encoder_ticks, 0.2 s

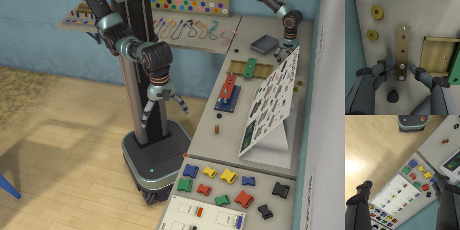R joints 45 -8 68 -6 -112 -87, 620 -170 322, 0 0 -100, 0 100 0, 126, tips 0 -75 146, 12 74 147, -12 74 147. L joints -8 49 61 56 -64 21, 319 613 70, 0 0 -100, -71 -70 0, 29, tips 0 24 146, 12 -23 147, -12 -23 147. Torso joints 901. Base. Camera 1412 -460 1102, -68 27 -68, 44 90 -8
2556,1956,2816,1977,770,1061,126,0,-75,146,12,74,147,-12,74,147,1959,2604,2748,2683,1318,2288,29,0,24,146,12,-23,147,-12,-23,147,901,0,0,2048

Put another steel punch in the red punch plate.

2556,1956,2816,1977,770,1061,126,0,-75,146,12,74,147,-12,74,147,1968,2597,2733,2679,1320,2279,30,0,24,146,12,-23,147,-12,-23,147,900,0,0,2048
